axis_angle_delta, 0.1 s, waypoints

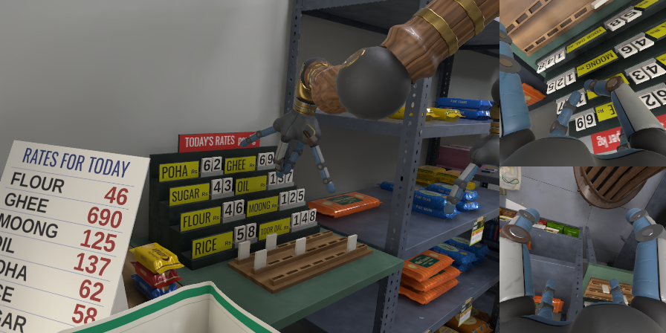R 399 79 181, 0 0 -100, 0 100 0, 195, tips 0 -110 179, 109 0 179, 0 109 179, -109 0 179. L 657 531 206, 27 15 -95, -72 69 -10, 16, tips 0 18 179, 146 0 158, 0 -18 179, -145 0 157. Base. Camera -397 847 436, 96 -20 -20, -19 -98 7

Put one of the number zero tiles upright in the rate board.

right position: 0.0 0.0 0.0; rotation: 0.58 -0.81 -0.06 0.1
left position: -2.9 1.1 -2.0; rotation: 0.14 0.28 -0.95 31.4; gripper: 1.6; thumb: 0.0 0.0 0.0; index: -0.1 0.0 0.1; middle: 0.0 0.0 0.0; ring: 0.0 0.0 0.0
base: 0.0 0.0 0.0
